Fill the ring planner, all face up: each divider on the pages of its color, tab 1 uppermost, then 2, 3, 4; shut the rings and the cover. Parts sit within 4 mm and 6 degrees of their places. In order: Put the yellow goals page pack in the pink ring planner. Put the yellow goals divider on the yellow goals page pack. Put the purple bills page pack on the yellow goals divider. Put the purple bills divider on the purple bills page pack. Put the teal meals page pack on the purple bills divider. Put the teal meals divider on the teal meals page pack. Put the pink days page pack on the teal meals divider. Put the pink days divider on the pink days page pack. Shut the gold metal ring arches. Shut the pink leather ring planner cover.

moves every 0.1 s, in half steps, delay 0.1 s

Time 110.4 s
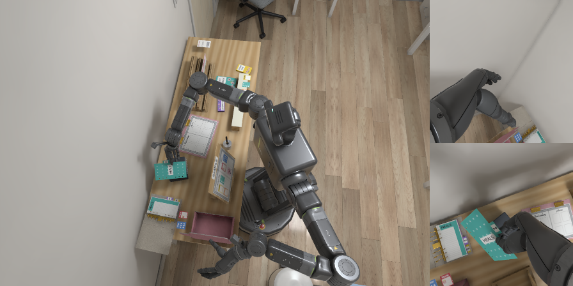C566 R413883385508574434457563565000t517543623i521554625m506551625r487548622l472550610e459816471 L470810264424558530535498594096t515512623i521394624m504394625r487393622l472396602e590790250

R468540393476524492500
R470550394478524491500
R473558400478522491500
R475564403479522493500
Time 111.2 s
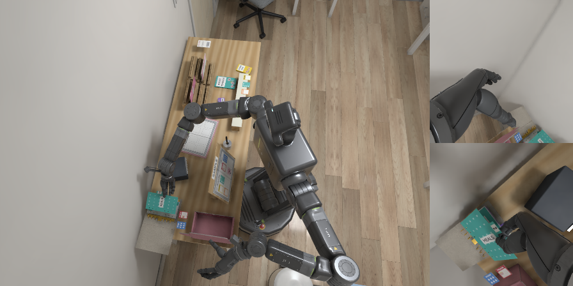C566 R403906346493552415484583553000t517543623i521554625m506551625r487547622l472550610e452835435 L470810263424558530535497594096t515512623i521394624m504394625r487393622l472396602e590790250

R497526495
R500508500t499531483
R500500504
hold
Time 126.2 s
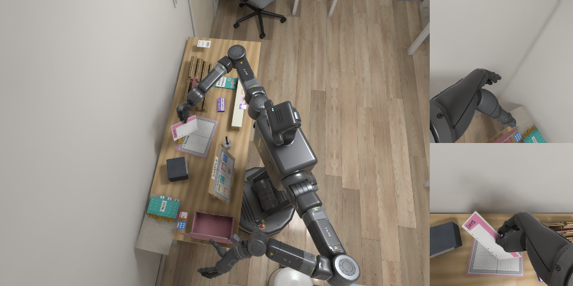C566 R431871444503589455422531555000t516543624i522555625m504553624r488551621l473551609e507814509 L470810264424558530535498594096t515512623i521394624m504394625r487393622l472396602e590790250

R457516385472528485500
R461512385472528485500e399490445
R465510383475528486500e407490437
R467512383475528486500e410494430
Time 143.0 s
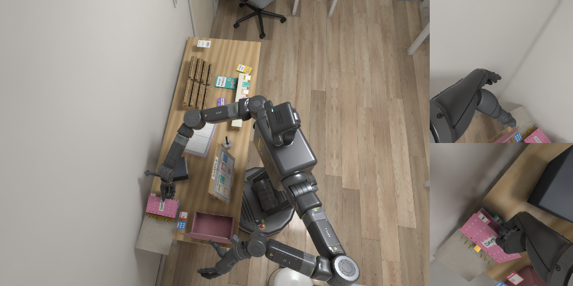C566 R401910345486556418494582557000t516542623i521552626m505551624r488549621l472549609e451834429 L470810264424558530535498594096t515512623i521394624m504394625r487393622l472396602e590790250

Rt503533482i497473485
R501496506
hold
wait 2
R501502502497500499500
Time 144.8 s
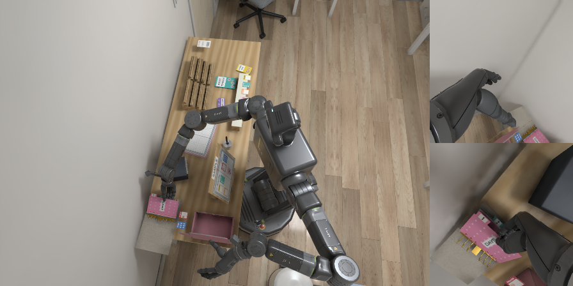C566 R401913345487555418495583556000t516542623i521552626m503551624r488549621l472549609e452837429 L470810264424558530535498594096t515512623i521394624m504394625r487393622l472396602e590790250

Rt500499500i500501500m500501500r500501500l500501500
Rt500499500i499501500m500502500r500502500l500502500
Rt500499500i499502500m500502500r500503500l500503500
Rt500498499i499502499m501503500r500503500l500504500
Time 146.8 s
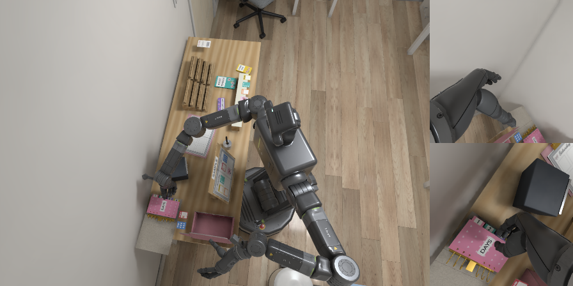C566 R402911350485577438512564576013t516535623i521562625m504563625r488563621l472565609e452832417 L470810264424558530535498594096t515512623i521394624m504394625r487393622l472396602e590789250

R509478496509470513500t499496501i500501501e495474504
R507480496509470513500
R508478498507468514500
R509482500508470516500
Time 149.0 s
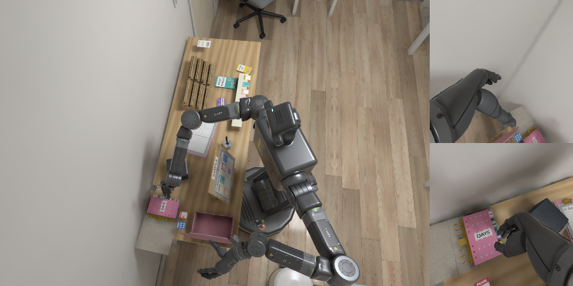C566 R407901347497585448448543573016t515532624i521563626m504562625r488563621l472565609e449819421 L470810264424558530535498594096t515512623i521394624m504394625r487393622l472396602e590789250

hold
R503498501 B501500499
R504498498 B501501497
R505498496500498500500 B502501495
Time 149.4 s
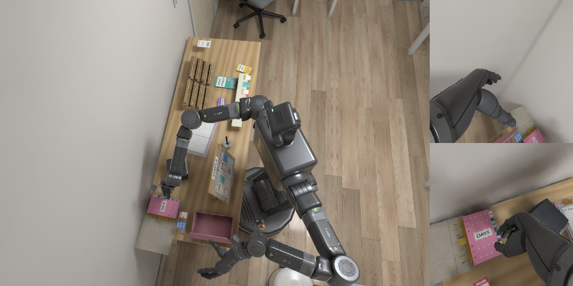C566 R407901347497585448447543573016t515532624i521563626m504562625r488563621l472565609e449819421 L470810264424558530535498594096t515512623i521394624m504394625r487393622l472396602e590789250

R505498493 B502502493
R508498489500496500500 B503503492
R510498488500496500500 B503503490
R513498485500494500500 B504503488
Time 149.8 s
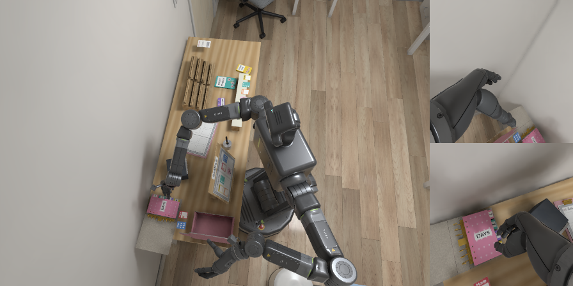C566 R407901347497585448448543574016t515532624i521563626m504562625r488563621l472565609e450819421 L467810264425558531537498593096t515512623i521394624m504394625r487393622l472396602e587789248

R514498484500494500500 B505504485
R515498481500494500500 B505505484
R516498479500492500500 B506505483
R517498476500492500500 B506505482
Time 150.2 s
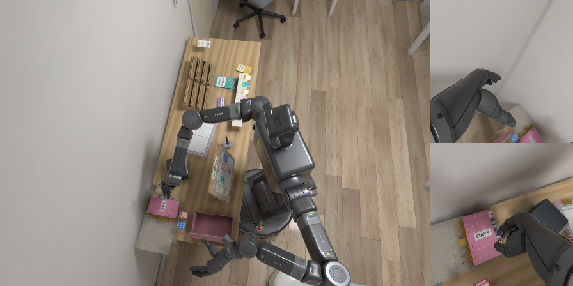C566 R407901347497585448448543574016t515532624i521563626m504562625r488563621l472565609e450820421 L461810266426558534540498592096t515512623i521394624m504394625r487393622l472396602e580789245

R519498475498492501500 B507506480
R521498474498490501500 B507506478
R522498472500490500500e502496481 B508506478
R520498472500490500500e501494479 B508506477
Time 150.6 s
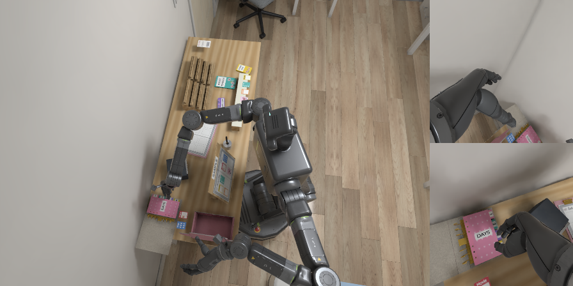C566 R407901347497585448448543573016t515532624i521563626m504562625r488563621l472565609e451820421 L453810268428558538545498589096t515512623i521394624m504394625r487393622l472396602e571789240

R522496472500490500500 B508507476
R523498471499490498500 B508507475
R524498468499490498500 B508507476
R524498468500490500500 B508507475
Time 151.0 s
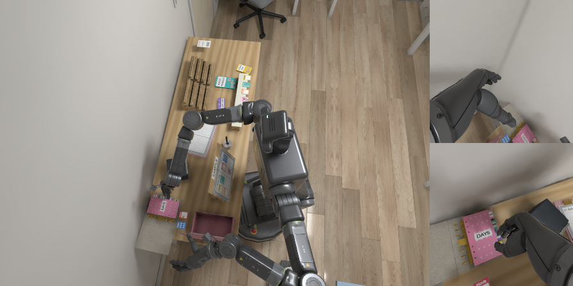C566 R407901347497585448448543573016t515532624i521563626m504562625r488563621l472565609e452820420 L443810271431558543551497586096t515512623i521394624m504394625r487393622l472396602e559789236

R524498468500488500500 B509508474
R524498468500488500500 B509508474
R524498468500488500500 B509507475
R524498468498490501500 B508507475
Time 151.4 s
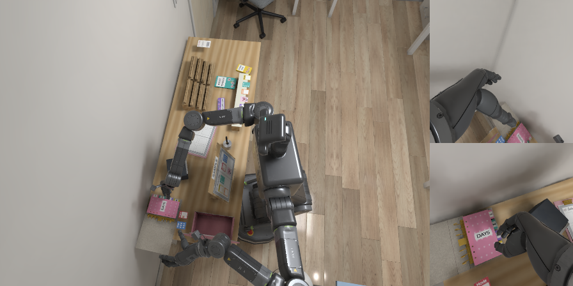C566 R407901347498585448448543573016t515532624i521563626m504562625r488563621l472565609e453821419 L432810276434558549558498581096t515512623i521394624m504394625r487393622l472396602e543789231

R524496472498490501500e499492480 B508507476
R524498472500490500500e500494478 B508507476
R523496469500490500500 B508506477
R522500472500490500500 B507506478
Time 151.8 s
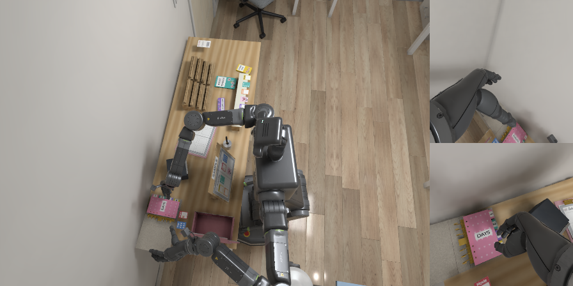C566 R407901347497585448447543573016t515532624i521563626m504562625r488563621l472565609e454819419 L424810280438558553563498577096t515512623i521394624m504394625r487393622l472396602e533789228

R519498475498490501500 B507506479
R520496477500492500500 B507506480
R518496478500492500500 B506505482
R516498479500492500500 B505505483
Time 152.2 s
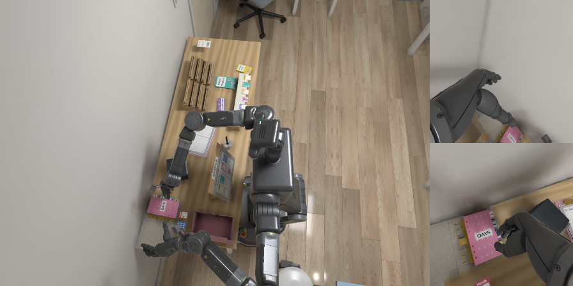C566 R406901347497585448448544573016t515532624i521563626m504562625r488563621l472565609e454820419 L416810285441558556568498573096t515512623i521394624m504394625r487393622l472396602e522789226

R515498481 B505504485
R516498483500494500500 B505504486
R513498485 B504503488
R511498490500496500500 B503503489
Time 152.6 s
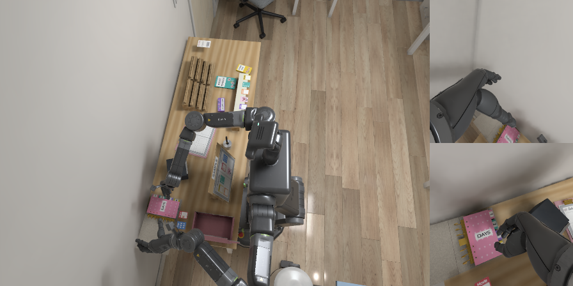C566 R407901347497585448448543573016t515532624i521563626m504562625r488563621l472565609e455820419 L411810289444558559571498570096t515512623i521394624m504394625r487393622l472396602e514789226

R509496491498496501500 B503502492
R510496493 B503502494
R505498496500498500500 B502501496
R504498498
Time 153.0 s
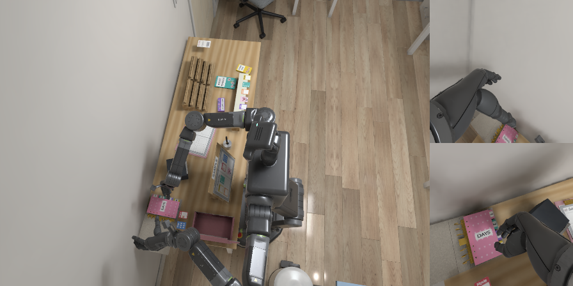C566 R406901347497585447447544573016t515532624i521563626m504562625r488563621l472565609e455821419 L408810291445558560573498568096t515512623i521394624m504394625r487393622l472396602e509789225

hold
hold
hold
hold
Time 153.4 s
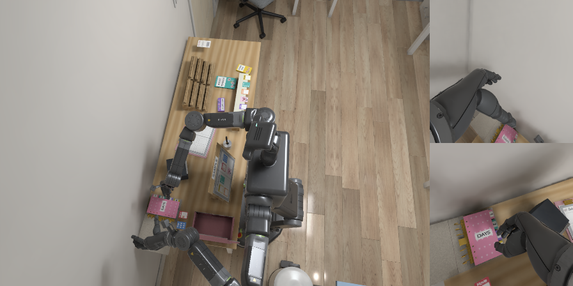C566 R407901347498585448448543573016t515532624i521563626m504562625r488563621l472565609e455821419 L407810291445558561573498568096t515512623i521394624m504394625r487393622l472396602e508789225

hold
hold
R503500501502492504500 L495516494495502509500t500495501i500505501m500506500r500506500l500504502
R504500498504482509500 L486534485491504518500t500489501i500511501m500511500r500511500l500508504
R506502495509472513500 L476554478488510526500t500489501i500512501m500512500r500512500l500508504
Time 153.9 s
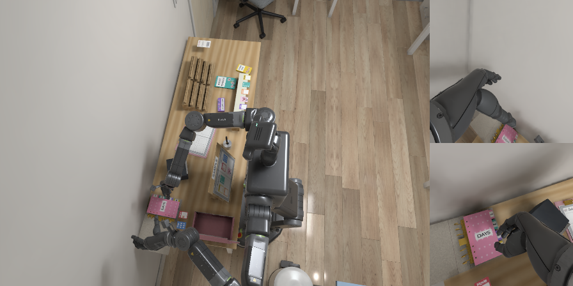C566 R407901347498585448446543573016t515532624i521563626m504562625r488563621l472565609e455821419 L407811291445557560573500568096t515511623i521396625m504395625r487395622l472397603e508790225

R507502492511466517500 L471562477485514529500t500487500i500512500m500512500r500512500
R507504492511464519500 L469566482484520530500t500488500i500511500m500512500r500512500l501506503
R506504495510462520500 L471562487481522529500t500490500i500504500m500503500r500506500l501507503
R507504496511462517500 L476558496480526528500t500498500m500501500r500501500l500508502
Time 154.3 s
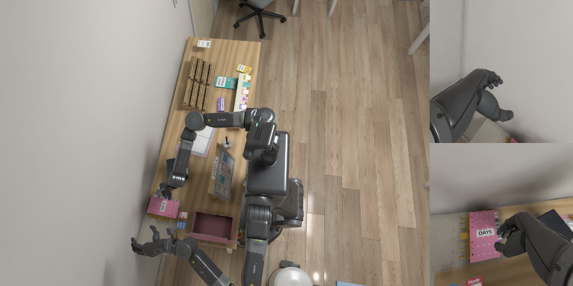C566 R407902345499588453428532562016t515532624i521563626m504562625r488563621l472565609e455820419 L401823286440553561578519560068t515495624i521412626m504411625r488411622l472405607e508817222

R507504496511464517500e503510510 L477554503481528525500t500496500i500502500m500502500r500502500
R508504494511464517500 L479552508481530520500t501483498i500510499m500507499
R508504494510464520500 L478552511480530519500t499500500i500501500m500502500r500502500
R507502492510462520500e503514510 L481554516480532519500t500504500i500499500m500501500
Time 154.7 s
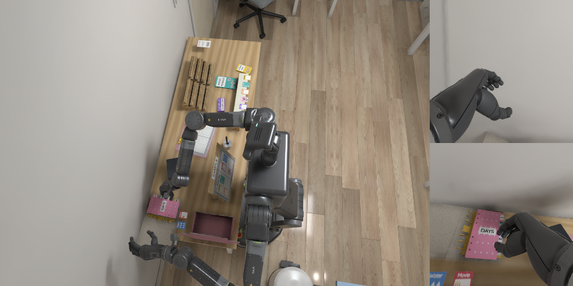C566 R409903344500591460412519543016t515532624i521563626m504562625r488563621l472565609e455821421 L396834286443551565582540541055t515486624i521417625m504415625r488414622l472413609e509829224

R507504492510462520500e504520513 L482560522480532519500
R508506494511464517500e505520515 L485562528480532519500t500504500
R508504494511464517500e506522517 L487566533479532517500
R508504494511464517500 L489570537479532517500
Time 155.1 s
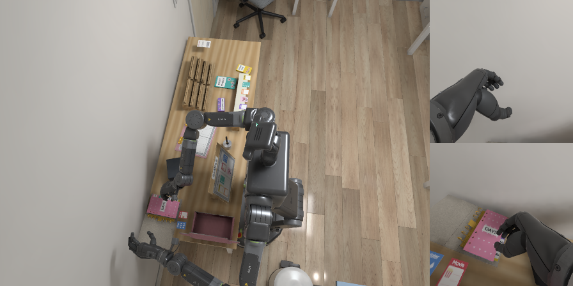C566 R410904343497594466402504520016t515532624i521563626m504562625r488563621l472565609e456824423 L392846290451554569583554516059t515490624i521416625m504416625r488415622l472413609e504830225

R510504493510462520500 L493574539479532517500
R508504494510462520500 L493574541478532515500
R508504494511464519500e506518513 L496572542478532515500
R508506494511464517500 L496566542478532513500
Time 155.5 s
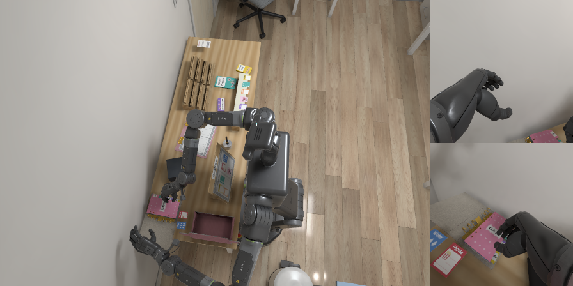C566 R411906342493596471401491494016t515532624i521563626m504562625r488563621l472565609e456826425 L390861297460559570577563490060t515491624i521416625m504416625r488415622l472413609e495832228

R510506493511464517500 L499562543479532512500
R508504494509462518500 L500556540479532512500
R509506496510462520500e506518513 L501552538478534513500
R509512496509464518500e507526510 L503544534477534511500
